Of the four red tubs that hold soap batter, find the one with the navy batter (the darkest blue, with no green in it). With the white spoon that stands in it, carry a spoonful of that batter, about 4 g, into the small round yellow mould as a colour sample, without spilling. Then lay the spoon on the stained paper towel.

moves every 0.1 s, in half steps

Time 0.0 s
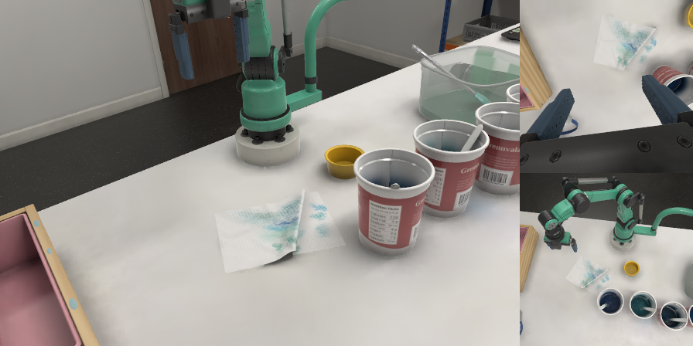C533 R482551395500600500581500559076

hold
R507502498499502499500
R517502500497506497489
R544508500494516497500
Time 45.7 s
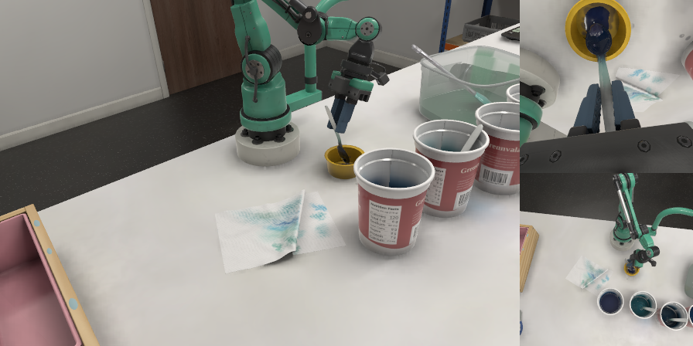C533 R527602442467591477557500418013

R499492499501500499500
R499490499
R499490499
R500488500
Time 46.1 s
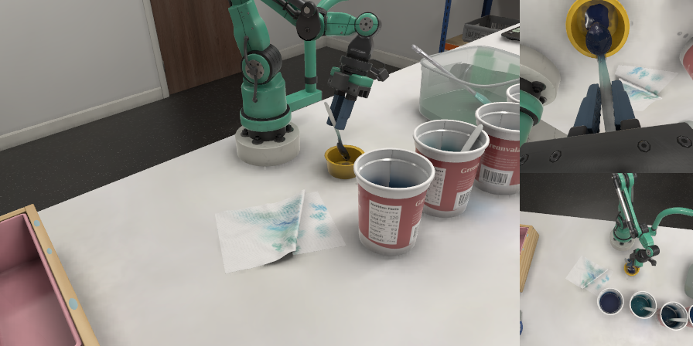C533 R527600442467592478557500418013

R500488500
R497490500501500499500
R497490500
R499490499
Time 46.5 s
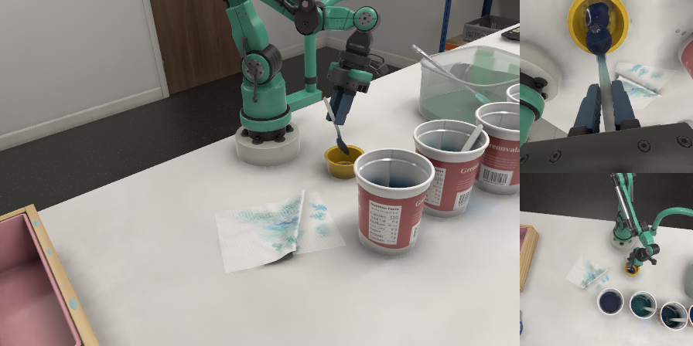C533 R527598442468592478557500418013

R500492500
R500492500
R500492500
hold
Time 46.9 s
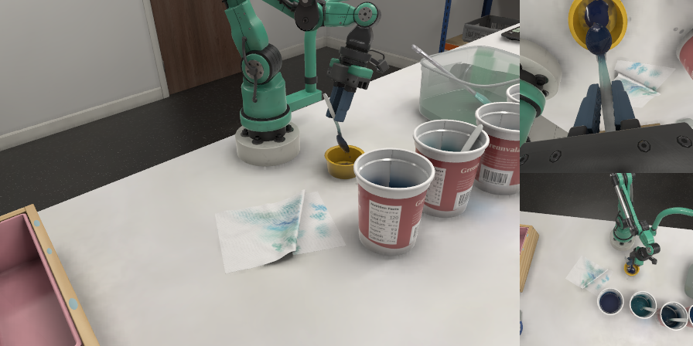C533 R527596442468592478557500418013

R500496500
hold
hold
hold
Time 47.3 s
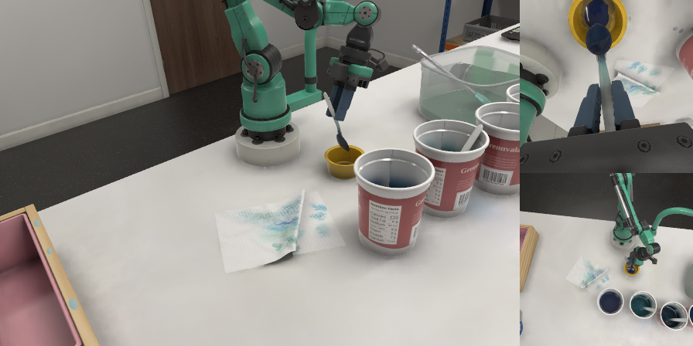C533 R527596442468592478557500418013

hold
R496502496504500493500
R493504493509500484500
R488508489518500473500
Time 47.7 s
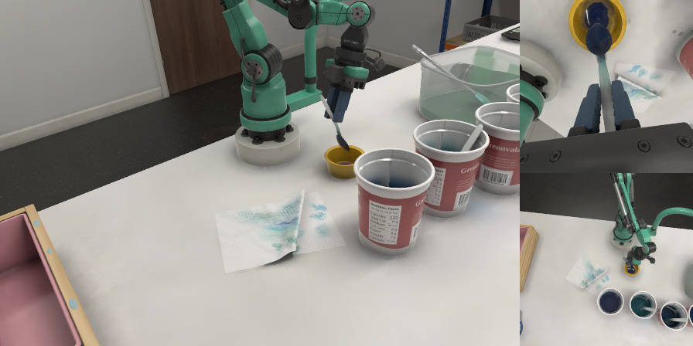C533 R526597441475595483557500418013

R484512485527500462500
R483518483531500455500
R485520483530500454500
R487522485530500454500
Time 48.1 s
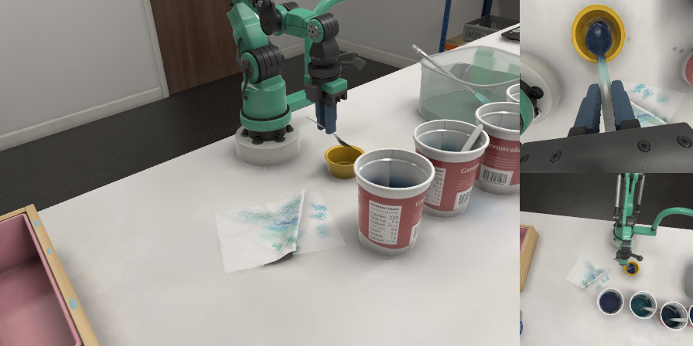C533 R522600437507600505557500418013

R488524486531500452500
R491526486533500454500
R494526489530500457500
R496526493529500458500
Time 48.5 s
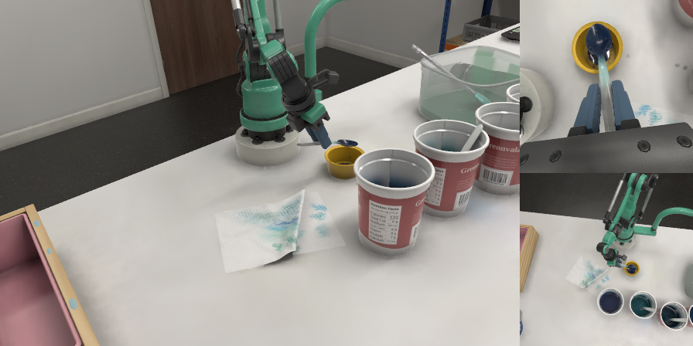C533 R521606435540588527557500418013

R498526496529500461500
R500522497523500467500
R501516499515500478500
R501508499508500488500
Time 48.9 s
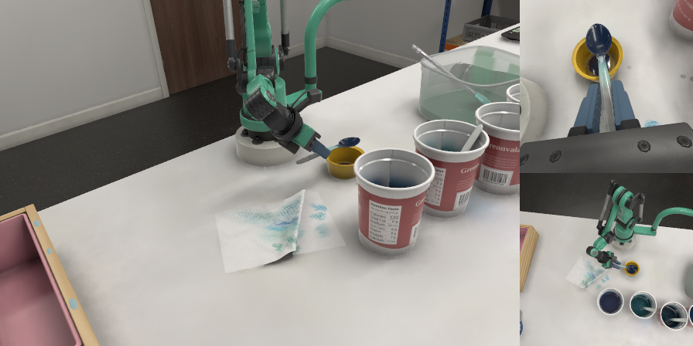C533 R521610434557573539557500418013

hold
R500500500
hold
hold
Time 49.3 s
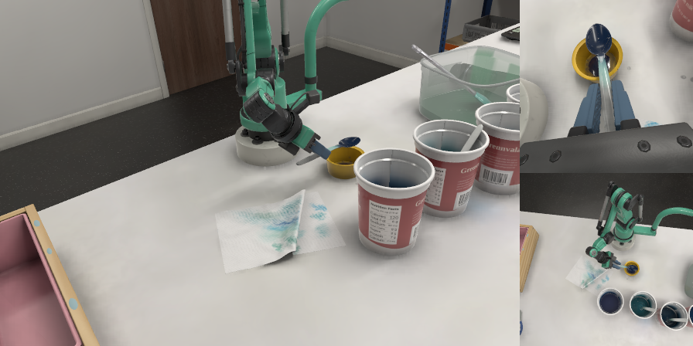C533 R521610434557572539557500418013

hold
hold
hold
hold
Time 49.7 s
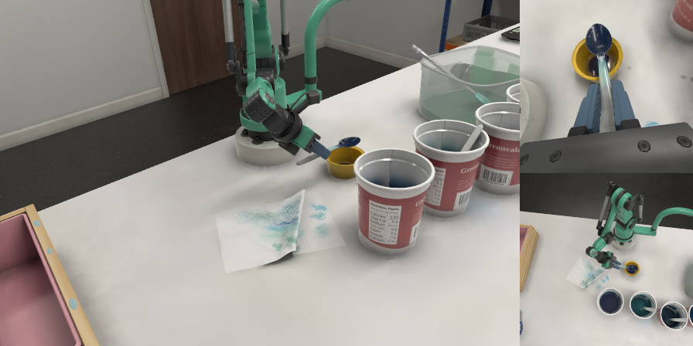C533 R521610434557572539557500418013

hold
hold
hold
hold
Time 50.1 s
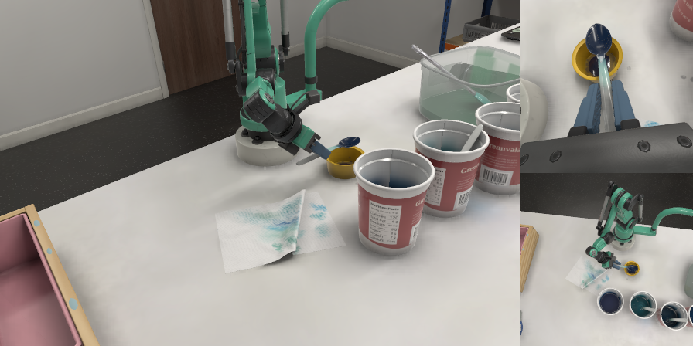C533 R521610434557572539557500418013

hold
hold
hold
hold
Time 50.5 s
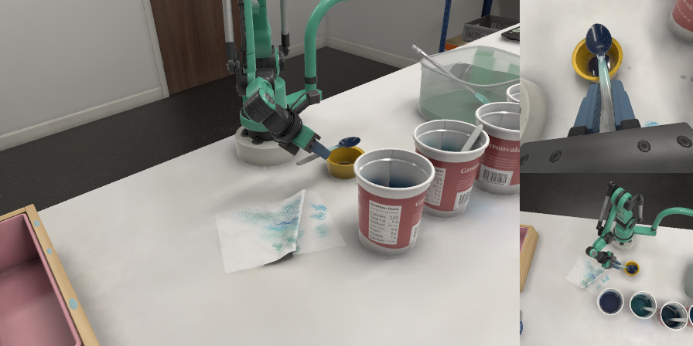C533 R521610434557572539557500418013

hold
hold
R499500499
R496498496500504500500
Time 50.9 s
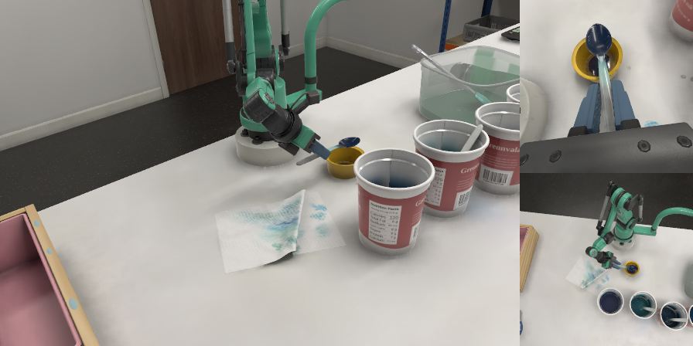C533 R521610434557572539557500418013

R493496493500510500500
R487494488500516500500
R480492481500522500500
R470492471500526500500
